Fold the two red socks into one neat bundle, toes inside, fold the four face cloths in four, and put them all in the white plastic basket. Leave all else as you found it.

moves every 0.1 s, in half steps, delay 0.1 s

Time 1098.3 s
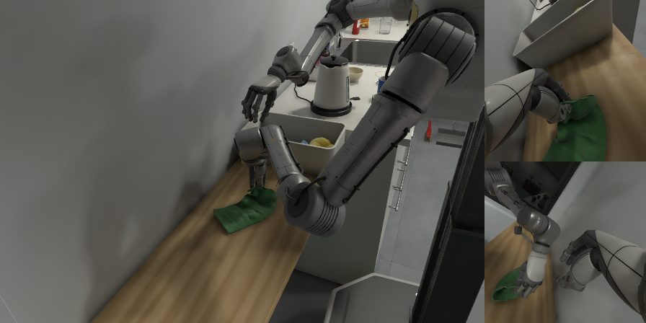C533 R504635526472591468438458434031t515528634i525574635m506576635r489575631e590574619 L503687502498599487486487402000t518452631i525438635m506436635r488442632e531632404

R502498496499502497500t500509498i500494499m500496499r500499500 L495480488503494499500t502478489
R501498498500502496500t500499500i500499500m500499500 L493478487502494501500t502478489
Rt500499500i500501500m500499500 L494476485502494501500t502478489
R501500498502502496500 L493474484503492499500t502478489
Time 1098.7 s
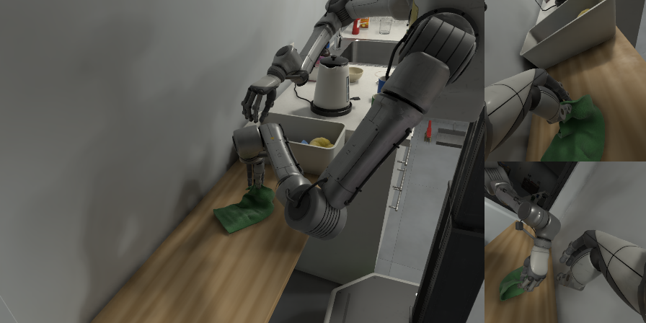C533 R504635525474591468436459435028t515529634i525572635m506574635r489574631e589573618 L501683500499599488490488401000t518452631i525438635m506436635r488442632e531631401

R503502499500502496500 L493472484503492499500t502478489
R501500498500502496500 L494472483503492499500t502478489
R501498498500502496500 L493472480504492500500t502478489
R501500498500504496500 L493470480504492500500t502478489
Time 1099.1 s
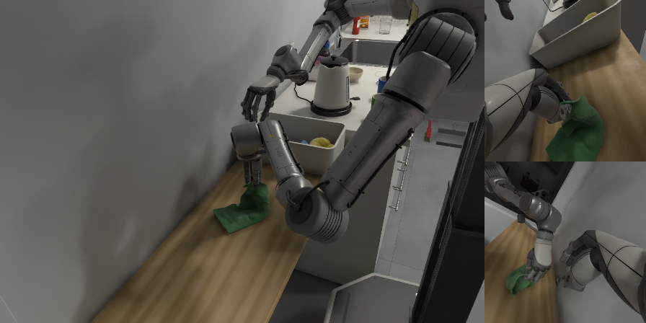C533 R504635525477592469434461435029t515528634i525574635m506573635r489574631e588571618 L499677497500600491496491401000t518452631i525438635m506436635r488442632e532630397

R502502496500504496500 L491468479503492499500t502478489
R502500496500502496500 L490466481503490499500t502478489
R501500498501502494500 L490466481504490500500t502478489
R500500500501502494500 L489466478504490500500t502478489
